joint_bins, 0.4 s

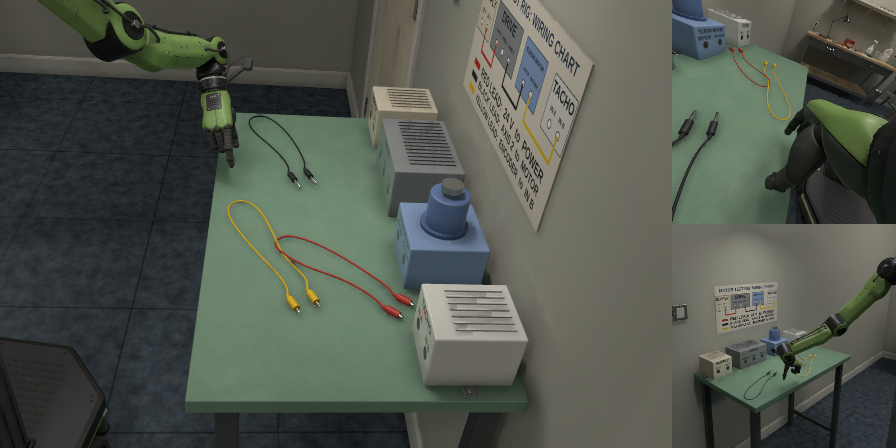R joints 22 30 41 -99 158, 334 -531 55, -1 -26 -97, -99 -10 4, 49, tips 15 3 125, 15 91 125, 6 44 74, -10 40 66. Torso joints 896. Base. Camera -952 -818 857, 80 2 -60, 9 -99 9

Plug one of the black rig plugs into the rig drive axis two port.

128 128 128 128 128 130 128 128 128 128 128 128 128 128 128 128 128 128 128 142 128 122
